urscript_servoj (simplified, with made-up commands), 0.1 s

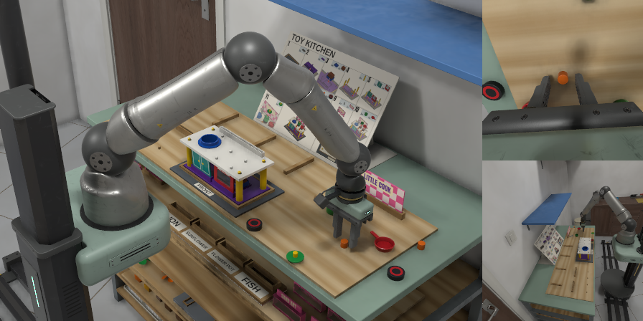R joints 50 47 17 100 -22 36 -21, 462 -322 36, 0 0 -100, -1 100 0, 40. Torso joints 549. Base. Camera -540 -1154 1094, 53 65 -55, 77 -64 0
servoj([0.8711, 0.8230, 0.2957, 1.7535, -0.3848, 0.6211, -0.3579])
rq_move(163)
set_torso([0.549])
set_base([0.000, 0.000, 0.0000])

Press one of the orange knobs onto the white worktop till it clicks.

servoj([0.8641, 0.8426, 0.2855, 1.7528, -0.3910, 0.5993, -0.3520])
